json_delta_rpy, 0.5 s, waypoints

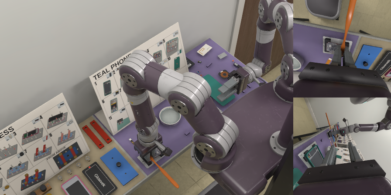R 272 -93 134, 0 100 -1, 1 1 100, 40. L 292 259 35, 1 1 -100, 0 100 1, 12. Base. Camera -296 679 1401, 48 -35 -81, -63 -77 -4

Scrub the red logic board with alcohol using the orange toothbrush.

{"right": {"position": {"x": 0.7, "y": -0.2, "z": -0.1}, "rotation": {"roll": 0.1, "pitch": -0.2, "yaw": -0.1}}, "left": {"position": {"x": 15.1, "y": -5.2, "z": -2.6}, "rotation": {"roll": -0.2, "pitch": 0.8, "yaw": -0.1}, "grip": 0.00}, "base": {"forward": 0.4, "left": -0.1, "turn_left": 0.0}}
